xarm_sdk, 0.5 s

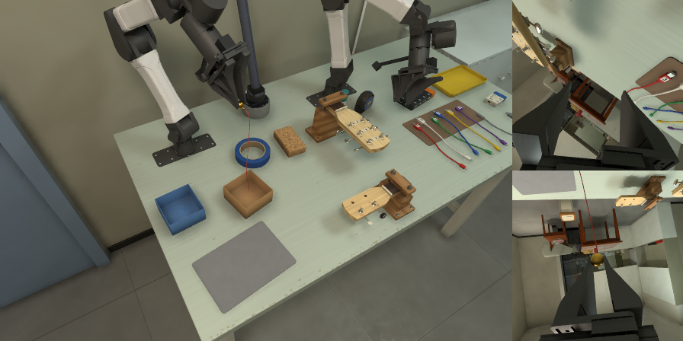R 294 -215 320, 78 25 -57, -31 95 -1, 18. L 319 347 135, 61 -38 -70, 1 89 -46, 75. Camera 840 -488 796, -56 33 -76, 50 87 1
right.set_servo_cartesian([294.3, -215.2, 320.3, -178.8, 54.9, -160.8])
right.set_gripper_position(204)
left.set_servo_cartesian([318.8, 347.3, 135.1, -146.6, 32.8, -161.1])
left.set_gripper_position(850)

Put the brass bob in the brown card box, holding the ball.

right.set_servo_cartesian([297.3, -217.1, 222.5, -179.7, 48.5, -162.0])
right.set_gripper_position(190)
left.set_servo_cartesian([318.7, 347.3, 135.1, -146.6, 32.7, -161.1])
